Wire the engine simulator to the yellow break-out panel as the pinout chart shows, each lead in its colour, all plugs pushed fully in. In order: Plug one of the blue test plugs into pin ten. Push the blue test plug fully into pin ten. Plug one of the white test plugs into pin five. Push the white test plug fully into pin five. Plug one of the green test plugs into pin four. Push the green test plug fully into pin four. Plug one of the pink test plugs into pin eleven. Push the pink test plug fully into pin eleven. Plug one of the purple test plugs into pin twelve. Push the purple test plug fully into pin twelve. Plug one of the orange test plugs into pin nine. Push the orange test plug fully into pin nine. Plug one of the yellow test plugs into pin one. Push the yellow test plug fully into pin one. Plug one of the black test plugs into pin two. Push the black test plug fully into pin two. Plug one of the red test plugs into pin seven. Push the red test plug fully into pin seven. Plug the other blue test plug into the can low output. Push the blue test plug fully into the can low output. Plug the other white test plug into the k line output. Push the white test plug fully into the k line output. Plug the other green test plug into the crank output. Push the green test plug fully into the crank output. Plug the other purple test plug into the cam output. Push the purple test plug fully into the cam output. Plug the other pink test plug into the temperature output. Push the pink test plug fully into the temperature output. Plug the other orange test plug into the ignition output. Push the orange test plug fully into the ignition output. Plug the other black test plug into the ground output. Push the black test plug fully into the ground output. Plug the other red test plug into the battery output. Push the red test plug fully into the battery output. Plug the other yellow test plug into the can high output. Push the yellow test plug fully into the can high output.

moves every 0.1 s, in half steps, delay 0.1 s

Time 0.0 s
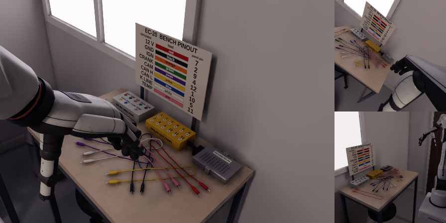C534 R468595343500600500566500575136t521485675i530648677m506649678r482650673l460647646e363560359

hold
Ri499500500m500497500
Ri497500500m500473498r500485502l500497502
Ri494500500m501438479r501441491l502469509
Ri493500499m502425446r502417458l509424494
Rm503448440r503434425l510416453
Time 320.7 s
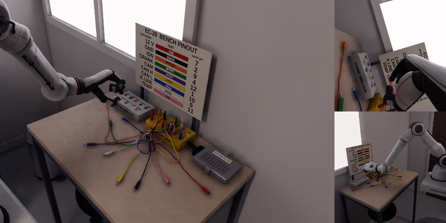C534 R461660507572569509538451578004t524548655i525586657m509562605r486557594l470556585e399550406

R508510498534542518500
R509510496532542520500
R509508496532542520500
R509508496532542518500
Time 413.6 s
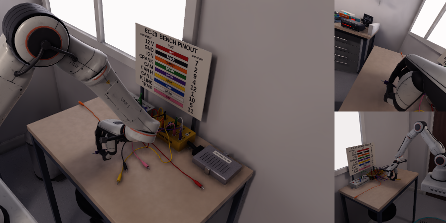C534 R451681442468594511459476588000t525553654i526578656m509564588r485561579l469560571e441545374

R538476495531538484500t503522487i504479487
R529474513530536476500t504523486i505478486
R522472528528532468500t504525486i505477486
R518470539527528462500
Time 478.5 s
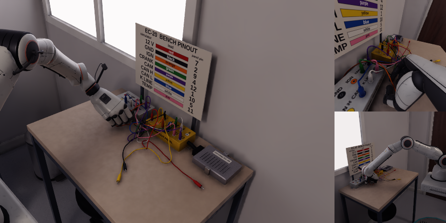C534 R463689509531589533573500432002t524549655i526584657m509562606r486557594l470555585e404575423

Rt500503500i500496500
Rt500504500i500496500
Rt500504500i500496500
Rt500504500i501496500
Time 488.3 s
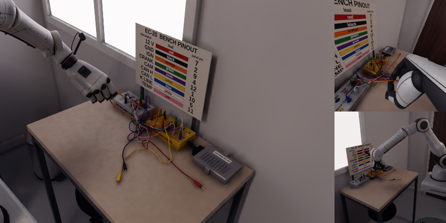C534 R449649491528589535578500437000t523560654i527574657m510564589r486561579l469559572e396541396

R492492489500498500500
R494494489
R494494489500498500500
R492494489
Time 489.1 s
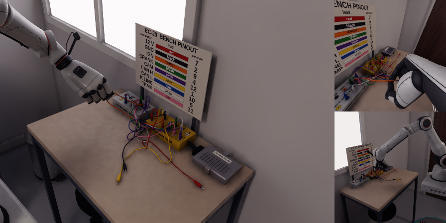C534 R446648487527589536580500440000t523560654i527574657m510564589r486561579l469559572e395538392

R494494489500498500500
R493494487
R494492489500498500500
R494492489
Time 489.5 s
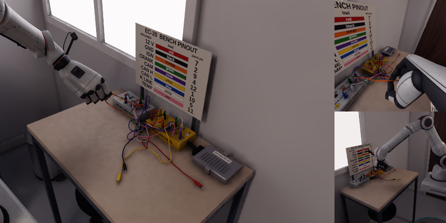C534 R444647485527589537581500441000t523560654i527574657m510564589r486561579l469559572e394537389

R494494489
R492496489
R492496489500498500500
R493496487
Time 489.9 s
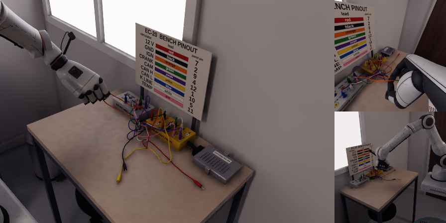C534 R443646483526589537581500442000t523560654i527574657m510564589r486561579l469559572e394536387

R493494487
R492494489
R492496489500498500500
R494498489
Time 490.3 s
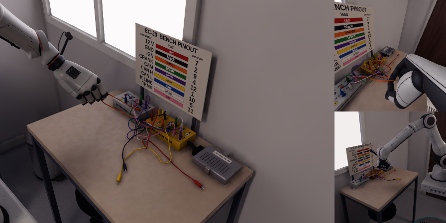C534 R441645481526589537582500442000t523560654i527574657m510564589r486561579l469559572e393535385

R494498489
R492498489
R491498487
R493498487
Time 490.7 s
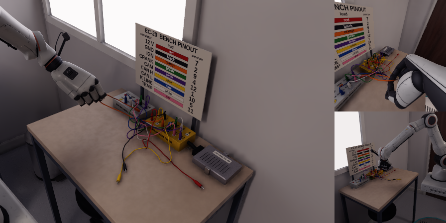C534 R440645480526589538582500443000t523560654i527574657m510564589r486561579l469559572e393534384

R493500487
R494500489
R492498489
R492498489
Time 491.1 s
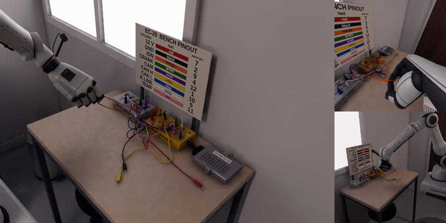C534 R438646478526589538582500443000t523560654i527574657m510564589r486561579l469559572e392533383

R492500489
R494500489
R493500487
R493500487
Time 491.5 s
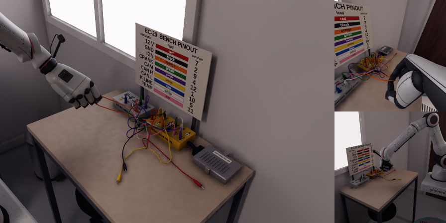C534 R436646476526589538582500443000t523560654i527574657m510564589r486561579l469559572e392533381

R492500489
R492500489
R494500489
R493498487
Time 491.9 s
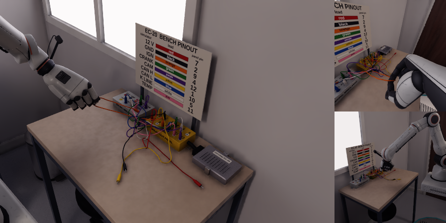C534 R435646474526589537582500443000t523560654i527574657m510564589r486561579l469559572e391532381

R492498489
R492500489
R492500489
R493500487
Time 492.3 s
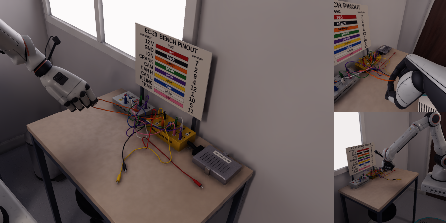C534 R433647472526589538582500443000t523560654i527574657m510564589r486561579l469559572e391532379

R493500487
R494500489
R494498491
hold
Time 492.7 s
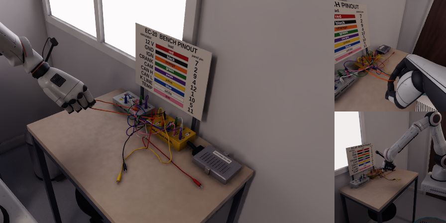C534 R432647470526589538582500443000t523560654i527574657m510564589r486561579l469559572e390531378

hold
hold
hold
hold
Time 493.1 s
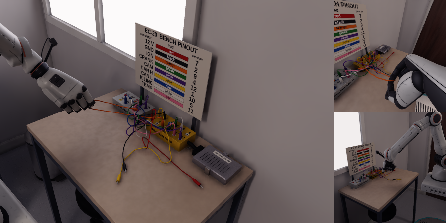C534 R431647470526589537582500443000t523560654i527574657m510564589r486561579l469559572e390531378

hold
R498500498
R494502499
R492504500
R492506500
R492506502500498500500
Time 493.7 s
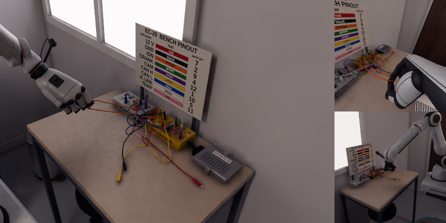C534 R430649470526589537582500443000t523560654i527574657m510564589r486561579l469559572e390532379

R492504502
R492504500
R492504500
R492504502
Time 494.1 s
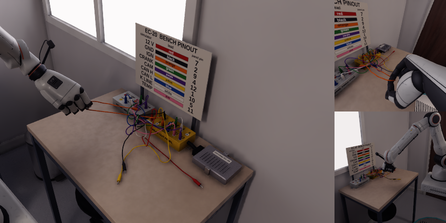C534 R428650471525589538583500444000t523560654i527574657m510564589r486561579l469559572e389532380

R492504502
R492504502
R490504500
R490504500
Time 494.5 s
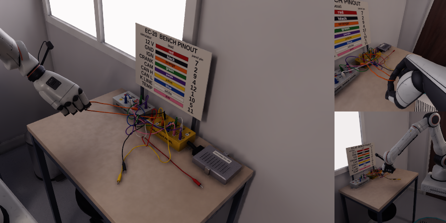C534 R426652472525589537583500444000t523560654i527574657m510564589r486561579l469559572e388533382

R492504502
R492504502500498500500
R492504500
R492504500
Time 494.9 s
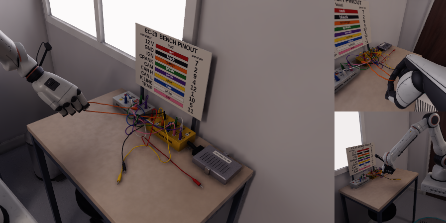C534 R425653473525589538583500445000t523560654i527574657m510564589r486561579l469559572e388534383

R492506500
R490506500
R490504500
R490504500
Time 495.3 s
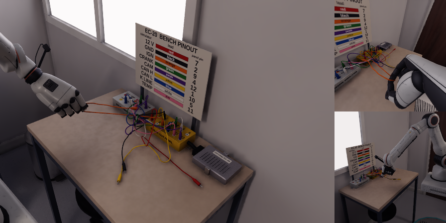C534 R423655474525589538583500445000t523560654i527574657m510564589r486561579l469559572e387535385

R492504500
R492504502
R490504502
R490504500500498500500
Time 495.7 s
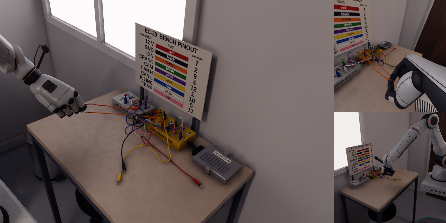C534 R421656475525589538583500445000t523560654i527574657m510564589r486561579l469559572e386536386

R490504500
R490504500
R490504500
R490504500
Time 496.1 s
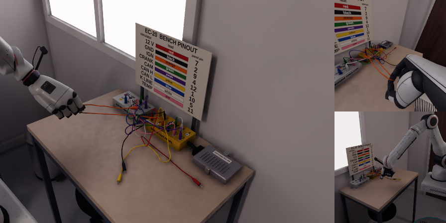C534 R420658475525589538584500446000t523560654i527574657m510564589r486561579l469559572e386536387

R488504500
R487504498
R487504498
R489504498
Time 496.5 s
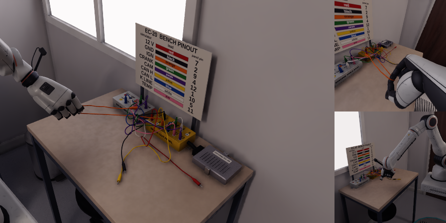C534 R418660476525589538584500446000t523561654i527574657m510564589r486561579l469559572e385537389

R501494496
R503490493
hold
hold
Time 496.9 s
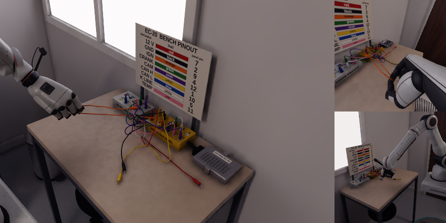C534 R418659476524589538584500446000t523560654i527574657m510564589r486561579l469559572e385537389

hold
hold
hold
hold
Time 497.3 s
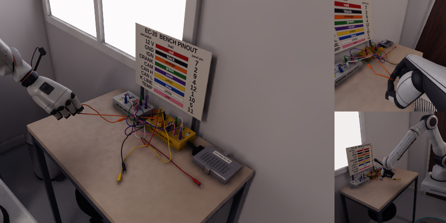C534 R418659476525589538584500446000t523560654i527574657m510564589r486561579l469559572e385537389

hold
hold
hold
hold
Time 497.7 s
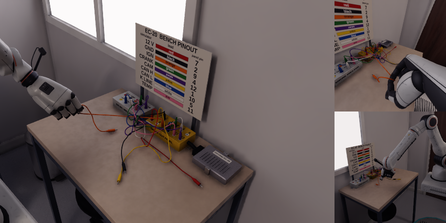C534 R418659476525589538584500446000t523560654i527574657m510564589r486561579l469559572e385537389

hold
hold
hold
hold
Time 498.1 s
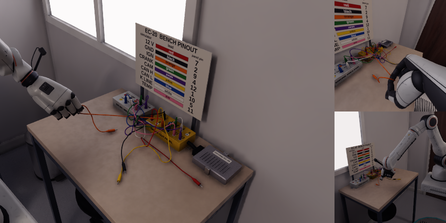C534 R418659476525589538584500446000t523560654i527574657m510564589r486561579l469559572e385537389

hold
hold
hold
hold
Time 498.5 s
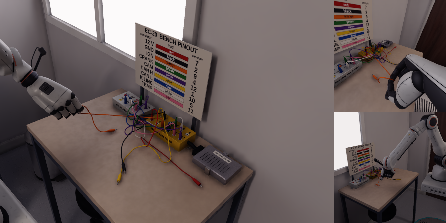C534 R418659476525589538584500446000t523560654i527574657m510564589r486561579l469559572e385537389

hold
hold
hold
hold
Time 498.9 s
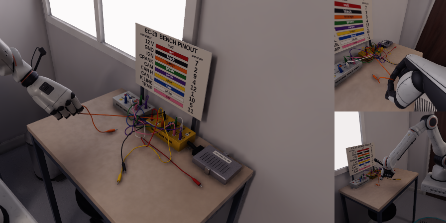C534 R418659476525589538584500446000t523560654i527574657m510564589r486561579l469559572e385537389

hold
hold
hold
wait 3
R502504489500498500500
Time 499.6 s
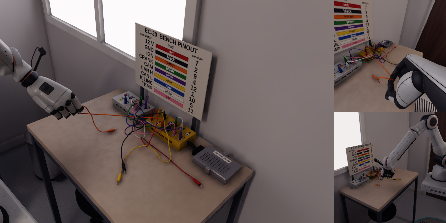C534 R418659476525589538584500446000t523560654i527574657m510564589r486561579l469559572e385537389

R506514480500494500500
R514526469502490500500
R520536457502488500500
R523540453500488500500
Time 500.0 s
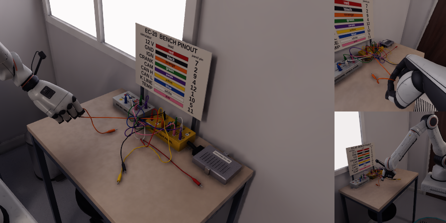C534 R419662473523589539586500449000t523560654i527574657m510564589r486561579l469559572e386536387

R525542452500488500500
R526542454500488500500
R522540455500488500500
R520536457500492500500
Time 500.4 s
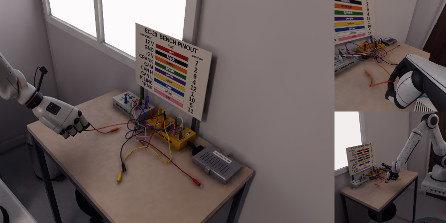C534 R425672464519589542591500458000t523560654i527574657m510564589r486561579l469559572e388535385

R519532462500496500500
R516528466
R516526466t505524485i505476483
R516526468t503513491i503487489m499500503r500499502l501499502
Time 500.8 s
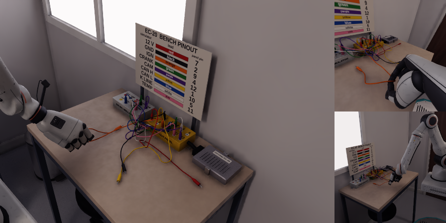C534 R429680456517589542592500462000t523560654i527574657m510564589r486561579l469559572e389535386

R514524469t501490501i499510498m499498509r500498505l501498505
R510518476t499473504i496526501m500497512r500497512l502496508
R507512482t499472505i495527503m500500509r500498507l501498509
R506506489t499481503i496523502m500500503l500499506
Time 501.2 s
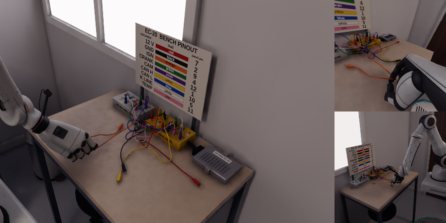C534 R432685450517589542592500462013t523543657i525592657m509561600r486558588l470556580e390537389

R507500493t500493499i497513500m500500505r500500503
R507496495i498508500l500500502
R507496493i499502500r500500503
R509496492i500499500r500500502
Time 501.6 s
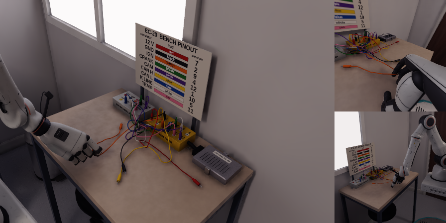C534 R433686449517589542592500462034t523531657i522610658m509562605r486557592l469556584e391537389

R509496492i500497500
R509496492i500496500
R509496492i500495500
R509496494i500495500
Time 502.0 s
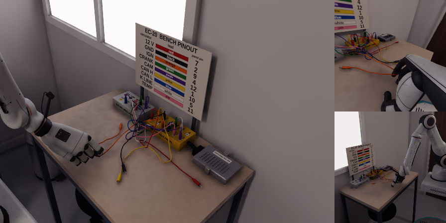C534 R435685448517589542592500462032t523531656i522607658m509562606r486557594l469556585e392536387

R509496494i500496500
R507496495
R505498495i500498499
R501498496
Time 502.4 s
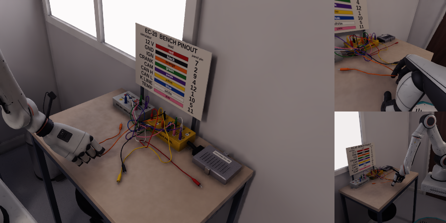C534 R436685447517589542592500462030t523530656i523602658m509562606r486557594l469556585e393536387

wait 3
Ri499500500
Ri499501501
R502500498
hold
hold
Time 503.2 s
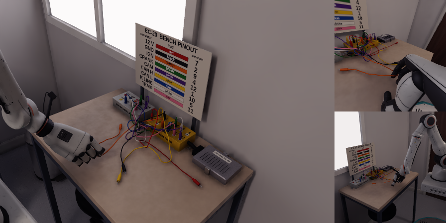C534 R436685447517589542592500462030t523530656i523602658m509562606r486557594l469556585e393536387

hold
R502498500500500498500
R505498503499498494500
R509498506496494491500
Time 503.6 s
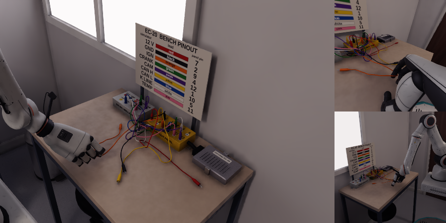C534 R437685447518589542592499462030t523530656i523602659m509562606r486557594l469556585e392536388

R516498511495490483500
R519498515492488477500
R521496514492488477500i500500499
R524494510494490479500
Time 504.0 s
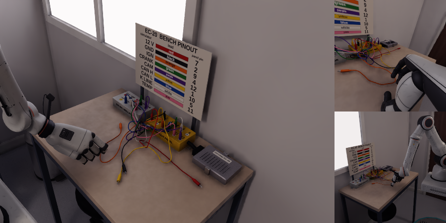C534 R441684450527588539594485469030t523530656i523602658m509562606r486557594l469556585e392540394

R527494503496492480500
R526492499497494482500
R527492495497494484500
R527492495497494484500
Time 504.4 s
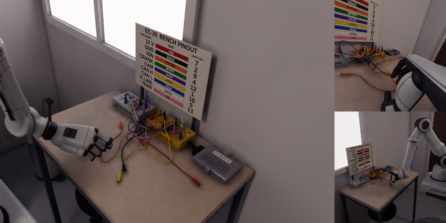C534 R446683451536586537593472475030t523531656i523602658m509562606r486557594l469556585e392542397

R521492494497496486500
R513494495498496490500
R507496497
hold
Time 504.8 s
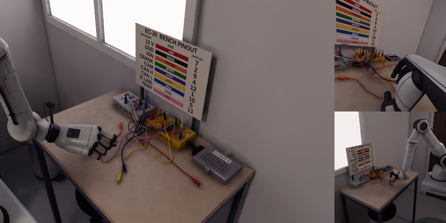C534 R451681450542583537591463480030t523531656i523602658m509562606r486557594l469556585e394544400

hold
hold
R504494511501500504500t501506498i501494499
R509486527500500510500t501511498i501489499
R517474548499496516500t501511498i501489499
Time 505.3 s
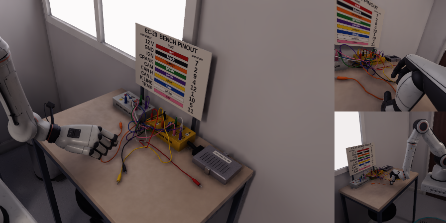C534 R452681452541583537591464480025t524534655i523598657m509562606r486557594l469556585e395543398

R523466565496490523500i501490500
R528464584495484527500t501508500i501495500
R533468598494476530500i500495500
R534484601491468528500t500501498i501494497m500500498r500500499l501500499
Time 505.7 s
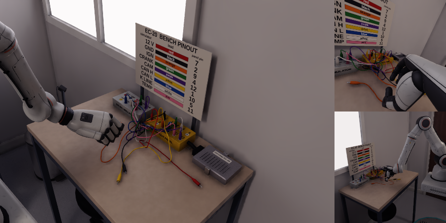C534 R455675468522590537597480489008t525546654i525588657m509562606r486557594l469556585e401538390

R531502598491464526500t499496500i500498500m499500500r500499500l501500500
R525518579492468520500t500501501m500500501
R520522561494474513500t501507499i501494498m500500499r500500499l500500499
R512520539499484506500t500502500i500501500m500500501r500501500l500499500
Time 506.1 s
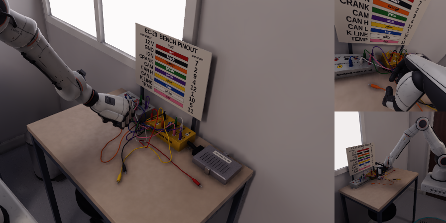C534 R460677488498595531599498514006t524546655i525585657m509561605r486557594l470556585e409542394

R506514519501492504500t499500500i500502500m500500501l500500501
R501508506t499499501i499503501r500500501l500500501
hold
hold
